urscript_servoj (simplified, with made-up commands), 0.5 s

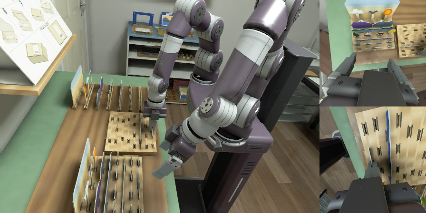R joints -40 24 28 113 0 15 -51, 301 11 51, 0 0 -100, 100 2 0, 1. L joints 47 -12 24 135 54 29 -108, 301 318 204, 44 -11 -89, -24 -97 0, 94. Torso joints 708. Base. Camera 399 721 675, -13 -80 -58, -99 7 13
right: servoj([-0.6930, 0.4114, 0.4971, 1.9740, -0.0052, 0.2625, -0.8923])
right: rq_move(251)
left: servoj([0.8177, -0.2087, 0.4267, 2.3599, 0.9384, 0.5113, -1.8856])
left: rq_move(0)
set_torso([0.708])
set_base([0.000, 0.000, 0.0000])

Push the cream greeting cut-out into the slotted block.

right: servoj([-0.6947, 0.4122, 0.4976, 1.9740, -0.0062, 0.2622, -0.8897])
right: rq_move(205)
left: servoj([0.8179, -0.2087, 0.4250, 2.3603, 0.9365, 0.5123, -1.8837])
